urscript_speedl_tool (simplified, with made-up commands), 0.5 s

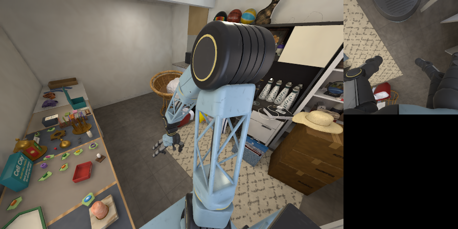R -2 686 513, 1 100 0, -99 1 -14, 87, tips 0 -61 176, 30 125 157, 0 49 178, -30 125 157. Base. Camera 894, 0 58 81, 100 0 0

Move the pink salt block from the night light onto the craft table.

speedl(in_tool([0.124, 0.242, 0.009, 0.00, 0.01, 0.30]), a=5)
rq_move(158)
set_thumb([0.000, 0.023, 0.001])
set_index([0.000, -0.010, 0.008])
set_middle([0.000, -0.040, -0.004])
set_ring([0.000, -0.010, 0.008])
set_base([0.000, 0.000, 0.000])
